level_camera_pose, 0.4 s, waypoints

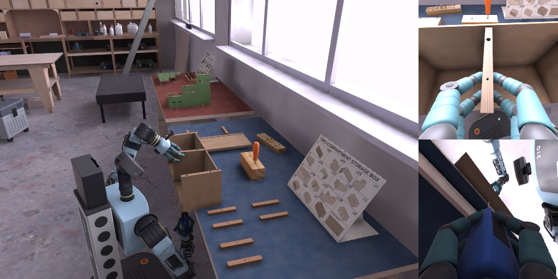R -140 1127 1338, 0 -100 0, -59 0 -81, 15, tips 19 -15 129, 19 16 130, -19 18 130, -19 -17 130. L -150 726 1327, 73 67 14, 19 0 -98, 7, tips 18 11 130, 19 -13 130, -19 -13 131, -19 10 130. Base. Camera 1735, 0 43 90, 100 1 0
R465782584500400500441500419015t500500500i500500500m500500500r500500500 L462682582573567514519500402007t500500500i500500500m500500500r500500500 B500500500

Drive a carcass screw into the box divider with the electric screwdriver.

R465782584500400501441500419000t498536476i503449446m503448442r502552438 L463681580572567520527500404000t500462469i500550441m500550439r500450439
